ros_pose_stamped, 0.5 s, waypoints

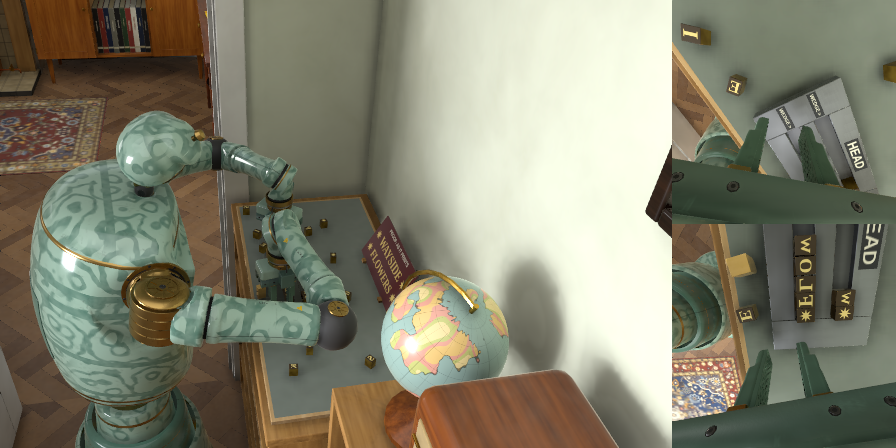R 368 -30 914, 0 0 -100, 100 5 0, 29. L 420 179 918, 0 -1 -100, 69 -73 1, 35. Base. Camera 58 -1117 1941, 30 76 -58, 94 -33 5
right_pose: {position: {x: 0.3678, y: -0.0296, z: 0.9142}, orientation: {x: 0.691, y: 0.723, z: 0.000, w: 0.001}}
right_gripper: {position: 0.0289}
left_pose: {position: {x: 0.4196, y: 0.1790, z: 0.9182}, orientation: {x: 0.929, y: 0.370, z: -0.004, w: 0.004}}
left_gripper: {position: 0.0349}
base: {forward: 0.0000, left: 0.0000, turn_left: 0.000}

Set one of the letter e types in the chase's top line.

right_pose: {position: {x: 0.3318, y: 0.0172, z: 0.9029}, orientation: {x: 0.691, y: 0.723, z: 0.001, w: -0.003}}
left_pose: {position: {x: 0.4350, y: 0.3170, z: 0.9165}, orientation: {x: 0.996, y: -0.093, z: 0.000, w: 0.002}}
base: {forward: -0.0001, left: 0.0001, turn_left: 0.000}
